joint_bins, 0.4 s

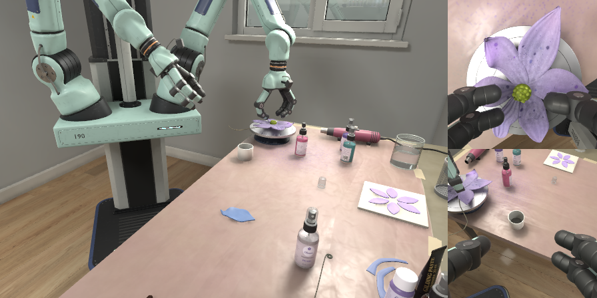R joints -64 22 -13 136 144 6 -72, 357 200 962, 29 63 -72, 91 -42 0, 79, tips 0 -52 176, 15 50 178, -15 50 178. L joints -35 -8 -81 134 -47 44 69, 263 522 838, 0 0 -100, 19 -98 0, 46, tips 0 36 162, 15 -33 161, -15 -33 161. Torso joints 414. Camera 1217 9 1180, -87 28 -41, 31 95 1

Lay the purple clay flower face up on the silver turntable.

127 128 128 128 128 128 128 134 128 128 128 128 128 128 128 128 128 175 91 204 132 78 159 161 124 128 138 137 128 120 138 128 120 138 128
